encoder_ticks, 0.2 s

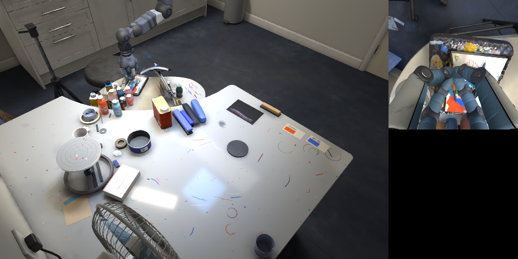R joints 6 -4 91 0 -86 -86, 274 -29 28, 1 0 -100, 18 98 0, 1, tips 0 -9 146, 8 -1 146, 0 8 146, -8 0 146. Torso joints 503. Base. Camera 973 1041 953, -51 -44 -74, -66 76 1
2116,2000,3079,2049,1071,1072,1,0,-9,146,8,-1,146,0,8,146,-8,0,146,503,0,0,2048

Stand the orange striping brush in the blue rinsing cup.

2120,1979,3115,2038,1080,1079,0,0,0,141,-6,0,137,0,-7,137,7,0,137,503,0,0,2048
